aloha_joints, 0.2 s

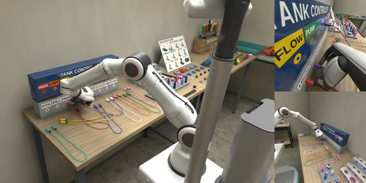R joints -25 43 79 -74 68 132, 803 150 40, 50 5 -86, 10 -100 0, 5, tips 23 47 154, 25 83 158, 9 64 89, -15 61 79, -31 59 72. Torso joints 474. Base. Camera -294 652 746, 66 -60 -46, -65 -76 6
[-0.431, 0.759, 1.379, -1.295, 1.192, 2.305, 0.04, 0.023, 0.047, 0.154, 0.025, 0.083, 0.158, 0.009, 0.064, 0.089, -0.015, 0.061, 0.079, -0.031, 0.059, 0.072, 0.474, 0.000, 0.000, 0.000]

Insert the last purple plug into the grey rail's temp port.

[-0.432, 0.741, 1.422, -1.305, 1.163, 2.341, 0.03, 0.023, 0.048, 0.154, 0.025, 0.085, 0.157, 0.009, 0.063, 0.097, -0.015, 0.059, 0.085, -0.030, 0.056, 0.076, 0.474, 0.000, 0.000, 0.000]
